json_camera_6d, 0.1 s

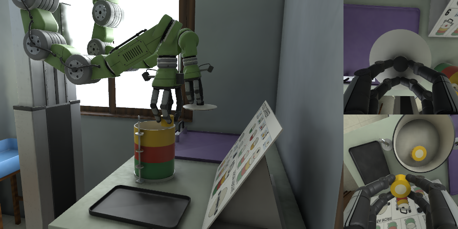R -14 9 807, 0 98 19, 52 -16 84, 19, tips 19 -18 147, 18 18 146, -18 18 146, -18 -18 146. L 101 -56 1107, 15 98 14, -26 18 -95, 25, tips 18 20 147, 18 -21 147, -18 -6 142, -18 5 142. Base. Camera 384, 1 -98 -19
{"right": {"position": [-0.014, 0.009, 0.807], "rotation": [-0.856, -0.099, 0.507, 0.516, -0.161, 0.841], "gripper": 0.019, "thumb": [0.019, -0.018, 0.147], "index": [0.018, 0.018, 0.146], "middle": [-0.018, 0.018, 0.146], "ring": [-0.018, -0.018, 0.146]}, "left": {"position": [0.101, -0.056, 1.107], "rotation": [0.953, -0.108, -0.284, -0.263, 0.176, -0.949], "gripper": 0.025, "thumb": [0.018, 0.020, 0.147], "index": [0.018, -0.021, 0.147], "middle": [-0.018, -0.006, 0.142], "ring": [-0.018, 0.005, 0.142]}, "base": [0.000, 0.000, 0.000]}

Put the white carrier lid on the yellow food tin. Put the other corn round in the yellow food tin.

{"right": {"position": [-0.015, 0.000, 0.862], "rotation": [-0.856, -0.127, 0.501, 0.517, -0.162, 0.841], "gripper": 0.004, "thumb": [0.019, -0.014, 0.145], "index": [0.018, 0.012, 0.145], "middle": [-0.018, 0.013, 0.145], "ring": [-0.018, -0.013, 0.145]}, "left": {"position": [0.101, -0.056, 1.107], "rotation": [0.954, -0.099, -0.282, -0.263, 0.176, -0.949], "gripper": 0.010, "thumb": [0.018, 0.002, 0.140], "index": [0.018, 0.005, 0.136], "middle": [-0.018, 0.004, 0.137], "ring": [-0.018, -0.005, 0.137]}, "base": [0.000, 0.000, 0.000]}
